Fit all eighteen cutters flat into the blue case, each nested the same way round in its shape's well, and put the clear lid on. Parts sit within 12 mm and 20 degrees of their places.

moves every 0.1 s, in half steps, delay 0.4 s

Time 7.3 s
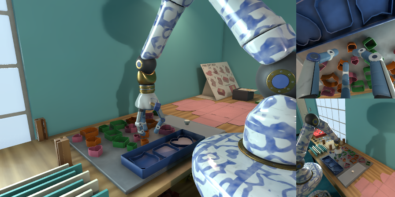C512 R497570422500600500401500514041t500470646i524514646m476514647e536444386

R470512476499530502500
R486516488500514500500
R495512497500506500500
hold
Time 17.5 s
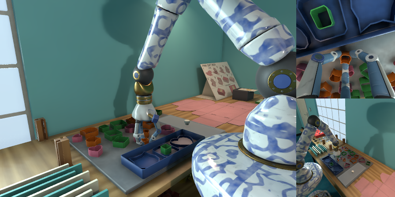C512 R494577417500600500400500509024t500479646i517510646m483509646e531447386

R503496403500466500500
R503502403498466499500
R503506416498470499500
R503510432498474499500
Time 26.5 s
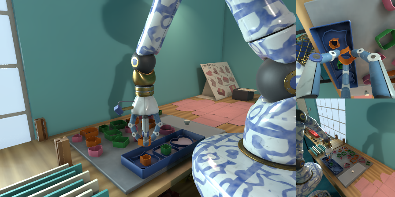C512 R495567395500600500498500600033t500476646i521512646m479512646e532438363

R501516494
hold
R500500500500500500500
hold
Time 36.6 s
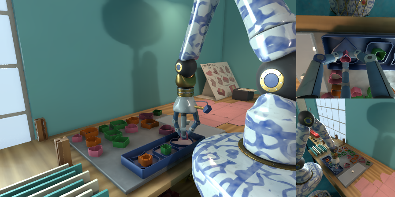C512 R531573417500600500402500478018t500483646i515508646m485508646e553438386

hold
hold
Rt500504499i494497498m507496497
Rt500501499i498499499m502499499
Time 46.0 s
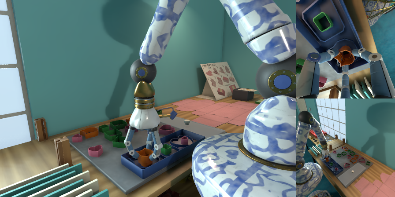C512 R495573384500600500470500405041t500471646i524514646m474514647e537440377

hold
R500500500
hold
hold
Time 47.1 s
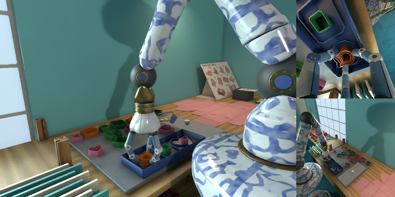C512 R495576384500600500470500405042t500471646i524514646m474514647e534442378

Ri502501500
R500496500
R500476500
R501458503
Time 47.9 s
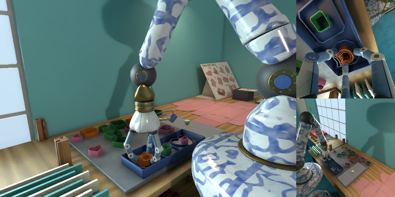C512 R495574384500600500470500405049t500468646i527516646m471516647e536441377

R479486629498538499500e491522545
R480490627500538500500e485526546
R479492624502538501500
R480494627502538501500
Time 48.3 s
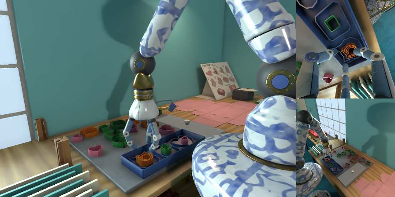C512 R494567392500600500463500407049t500468646i528516646m471516647e541439378

R480498627502538501500
R479500624503536499500
R479504624503536499500
R479508624502538501500
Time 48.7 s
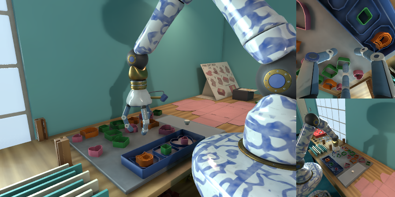C512 R489565419500600499439499421050t500468646i529517647m471517647e539444389

R480512627502538501500
R480514622504536502500
R481512607504532502500
R485512587502526501500
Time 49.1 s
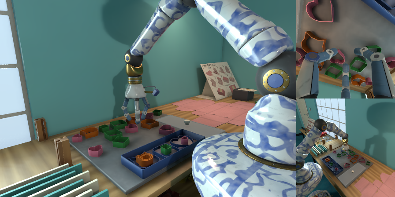C512 R484565446501600499420500440050t500468646i529517647m471517647e534456401

R490516555502516501500
R493520526504508502500
R495512509
hold
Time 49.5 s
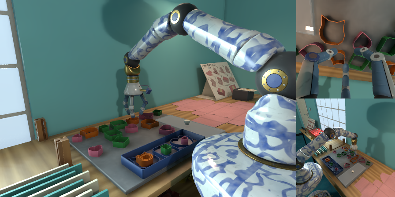C512 R480567471500600499407500463050t500468646i529517647m471517647e529474413

hold
R500498500500500500500
hold
hold
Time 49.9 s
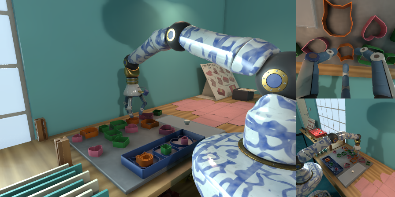C512 R479571479500600500404500471050t500468646i529517647m471517647e527485417

R500506500t500497500i502501500m498501500
R500512500t500492500i506503500m494503500
R500518500t500493500
R500522500
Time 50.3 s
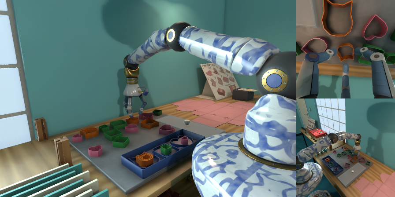C512 R479571479500600500404500471050t500468646i529517647m471517647e527485417

R500528500
R500528500
R500516500
hold
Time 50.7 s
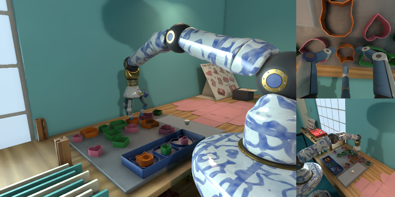C512 R479573479500600500404500471061t500461647i533519647m467519647e527486417

hold
Rt500503500i497498500m503499500
Rt500505500i495497500m505497500
hold
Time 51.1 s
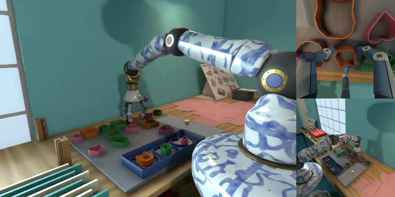C512 R479578479500600500404500471064t500460646i535520647m465520647e526489418

Rt500505500i495497500m505497500
Rt500502500i497498499m503499499
Rt500505499i493496498m507496498
Rt500508498i489494496m510494496
hold
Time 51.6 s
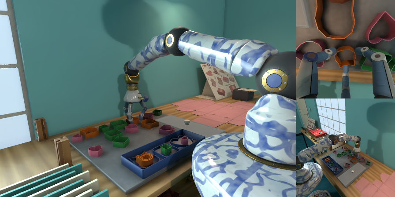C512 R479578479500600500404500471054t500465646i530517647m470517647e526489418

Rm509495497
Ri491495497
hold
hold
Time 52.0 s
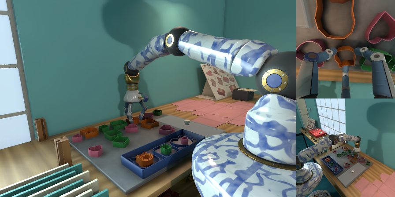C512 R479578479500600500404500471051t500466647i529516647m471516646e526489418

R501478498
R502454496
R504444488
R504452471500502500500
R510464429500506500500
R517476387500510500500
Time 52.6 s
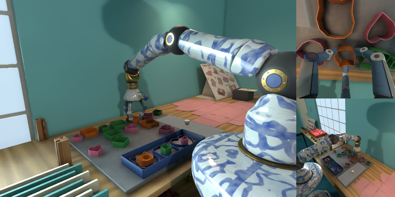C512 R479575479500600500404500471050t500466647i528516646m472516646e526487417

R524484371498512499500
R522488370498510499500
R520492373498510499500
R520494373498512499500
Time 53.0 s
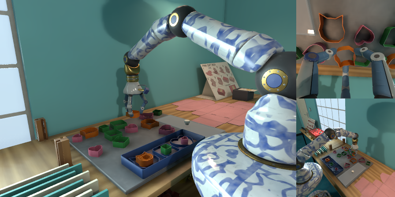C512 R480567471499600501404500473050t500466647i528516646m472516646e529474412

R522498374496512498500m508494498
R522500374496510498500
R519504375498510499500
R518508374498510499500
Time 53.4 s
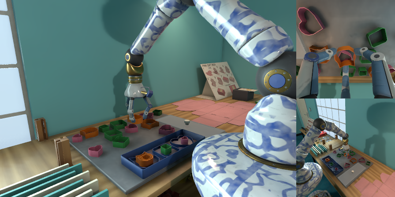C512 R485564441499600501402499482050t500466647i528516646m472516646e533453397

R518512372496510498500
R518512377496510498500
R517512392498510499500
R514512415498508499500
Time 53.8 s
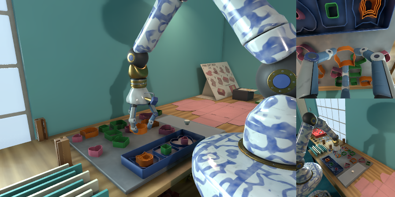C512 R490564414499600501401499490050t500466647i528516646m471516646e536443383

R510518446498504499500
R503524472498502499500
R501518489
hold
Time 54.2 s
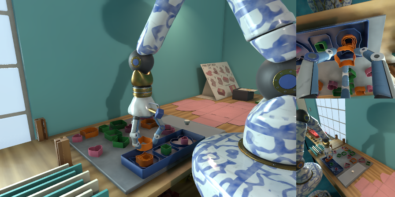C512 R494567389500600501400500497050t500466647i528516646m471516646e538438371

Rt500508497i492495498
hold
hold
R500498500500498500500
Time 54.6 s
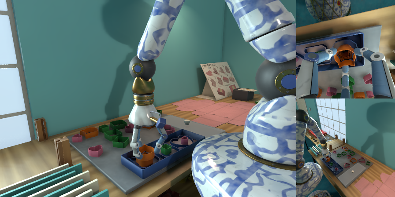C512 R495570384500600500400500499050t500466647i528516646m471516646e535438369

hold
R500506500500498500500
R500516500
R502516501
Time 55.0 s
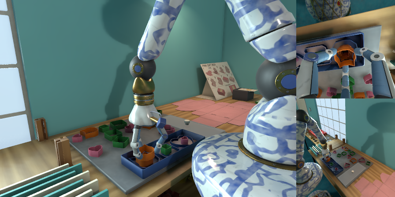C512 R495570384500600500400500499050t500466646i528516646m471516646e535438369

R502512501
R503514499
R501516498
R501514498
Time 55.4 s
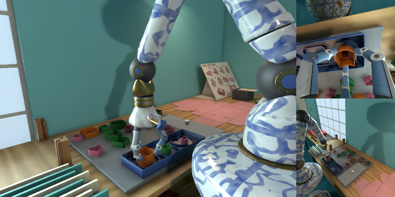C512 R495572384500600500400500497050t500466646i528516646m471516646e534439369

R500508500
hold
hold
hold
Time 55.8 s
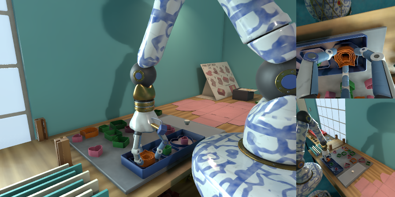C512 R495575384500600500400500497050t500466646i528516646m471516646e532440370

Rt500504499i496497499m505497499
Rt500501500i499500500m501500500
Rt500499500i501500500m499500500
Rt500498500i501501500m498501500
Rt500498500i502501500m498501500
Rt500498500
Ri503502500m498501500
hold
R500488500
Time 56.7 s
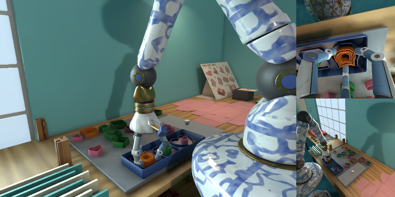C512 R495576384500600500400500497053t500465646i529517647m470517647e531441371

R500466500
R495456504e529480479
R487464511500502500500
R464476531500510500500
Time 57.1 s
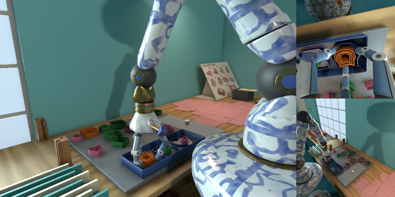C512 R495576384500600500400500497059t500463646i532519647m468518647e531441371

R431480559500518500500
R411484578500522500500m500501500
R406486582500522500500
R410490579500522500500
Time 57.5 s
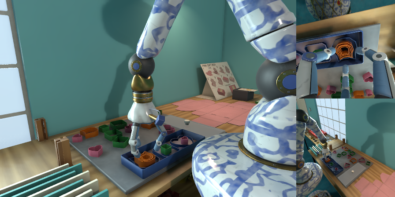C512 R493568386500600500400500499059t500463646i533519647m467518647e536438368

R410494579502522501500
R410500579502522501500
R410504579501522503500
R408510579501522503500
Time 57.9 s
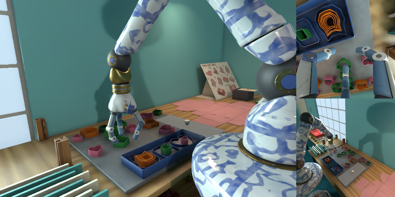C512 R474565401501600499401501515059t500463646i533519647m467519647e528444374

R408514579503522504500
R415514573504520502500
R429514564502518501500
R448516545501514503500
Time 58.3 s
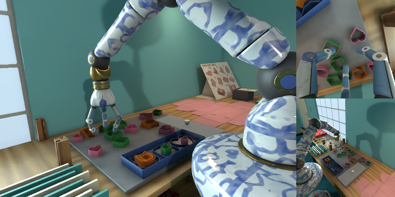C512 R455565418501600499405501531059t500463646i533519647m467519647e516457382

R471520526
R487516511
hold
hold
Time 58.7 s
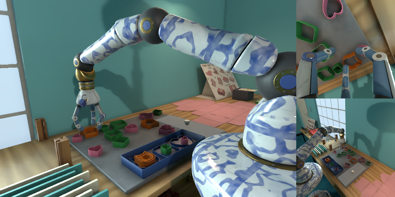C512 R440567431502600499409502542059t500463646i533519647m467519647e505479390

hold
hold
B506496500
B515491500
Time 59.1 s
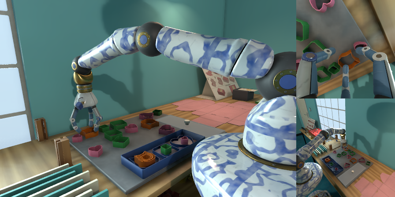C512 R436571435500600500411500545059t500463646i533519647m467519647e502488393

R500502504500502500500 B522487500
B522487500
B515491500
hold
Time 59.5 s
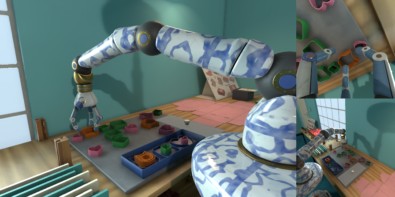C512 R436570436500600500411500545059t500463646i533519647m467519647e502487393

hold
hold
hold
hold
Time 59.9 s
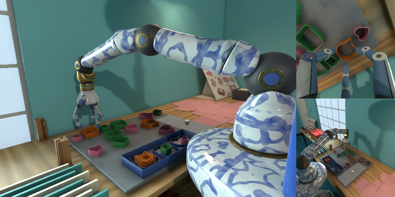C512 R435571446500600500411500546059t500463646i533519647m467519647e501487403

hold
R500506500t500495501i504502500m496502500
R498512499t500493501i506503500m494503500
R498520499t500494500
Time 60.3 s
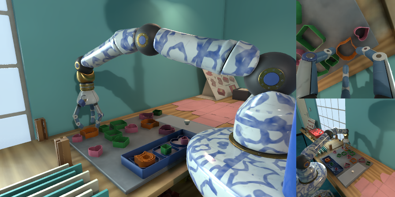C512 R435571446500600500411500546059t500463646i533519647m467519647e501487403

R500524500
R500528500
R500528500
R500518500
hold
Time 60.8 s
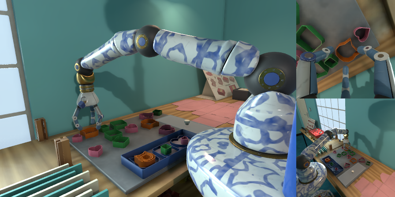C512 R434573445500600500411500546070t500457647i537521647m463522647e501489403

hold
hold
Rt500505500i496498500m505497500
hold
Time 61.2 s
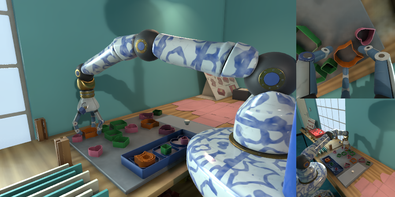C512 R434578445500600500411500546072t500456646i538522647m462522647e500492404

Rt500505500i495497500
Rt500505500i495497500m504497500
Rt500502500i497498499m503498499
Rt500505499i493496498m508496498
Rt500508498i490494497m511494497
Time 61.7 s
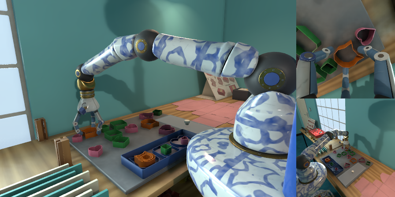C512 R434578445500600500411500546066t500459647i536521647m465520647e500492404

hold
hold
hold
R500476500
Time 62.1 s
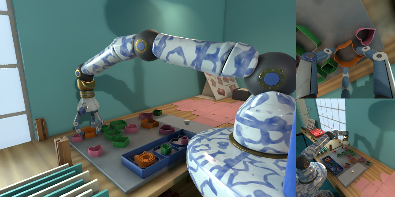C512 R434578445500600500411500546060t500462647i533519646m467519647e500492404

R503452499
R509444491500506500500
R520450479500516500500
R548462450500536500500
R575476424500556500500
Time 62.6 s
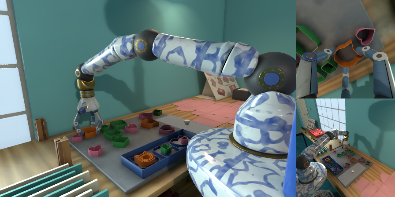C512 R434577445500600500411500546059t500462646i533519646m468519646e501491403

R590482407498566499500
R594486404498570499500
R594492404499572497500
R595496403497572496500
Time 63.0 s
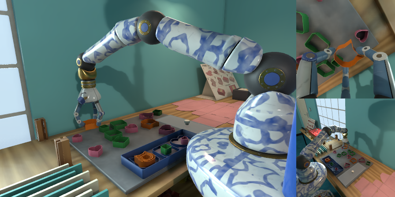C512 R439567440500600500418499558059t500462646i533518646m468519646e504475399

R595500403496570498500
R595504403498570499500
R593510402499572497500i490496498
R592514404497572496500
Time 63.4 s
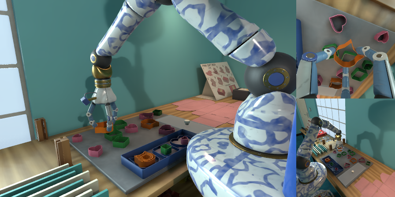C512 R459564421499600501456499590059t500463646i533518646m468519646e515453384

R584514415497564496500
R571514428499552497500
R548518450499536497500
R525524473498520499500
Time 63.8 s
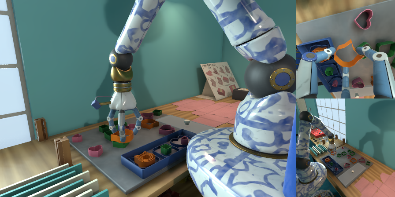C512 R479565400499600501508500600059t500463646i533518646m468519646e526441370

R510520489498508499500
hold
hold
hold
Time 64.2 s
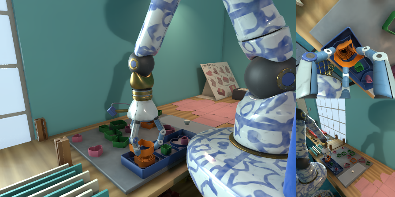C512 R494567386500600500543500590059t500463646i533519646m468519646e533437363

R499500502
R498500504
hold
R499502502
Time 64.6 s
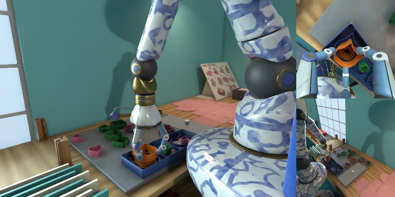C512 R496571384500600500548500588059t500463646i533519646m468519646e532437363

R500508500
R500516500
R500516500
R500512500
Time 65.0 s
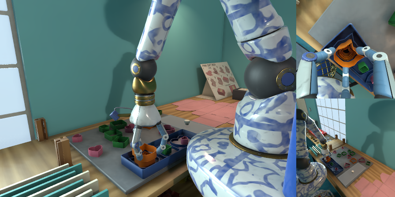C512 R495571384500600500548500588059t500463646i533519646m468519646e531437363

R500512500500502500500
R500512500
R499510502
R500506500
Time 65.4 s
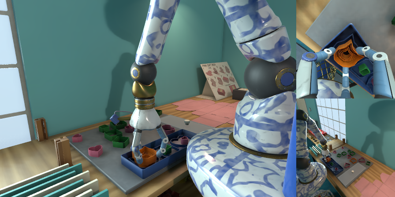C512 R495574384500600500548500588059t500463646i533519646m468519646e529439364

hold
hold
R500500500
hold
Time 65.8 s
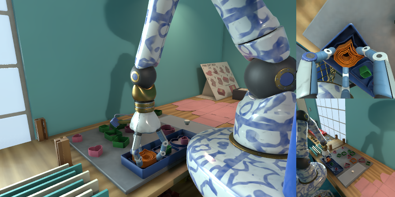C512 R495576384500600500549500587059t500463646i533519646m468519646e527440364

Rt500505499i493497499m507496498
Rt500502500i498499500m502499500
Rt500499500i501500500m499500500
Rt500499500i501501500m499501500
Rt500498500i502501500m498501500
Rt500498500i502502500m498501500
Rt500497500i503502500m498502500
Rt500498500i503502500m498502500
Ri503502500
